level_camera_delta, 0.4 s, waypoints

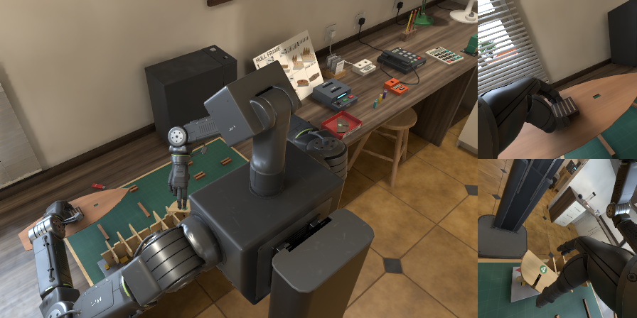R -186 981 876, -6 100 -3, 0 -3 -100, 81, tips 13 -10 103, 20 89 104, 5 89 105, -8 34 55, -18 33 50. L -526 963 780, 16 87 46, 59 29 -75, 28, tips 13 -19 104, 19 -60 105, 6 -60 105, -8 -36 47, -18 -35 42. Base. Camera 1135, 0 68 73, 100 0 0

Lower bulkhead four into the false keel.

R505499498510493499498t500507502i500497501m500497500r500500500l500500499 L500500500500500500485t503475492i499515496m499511496r500500500l501501501 B500500500
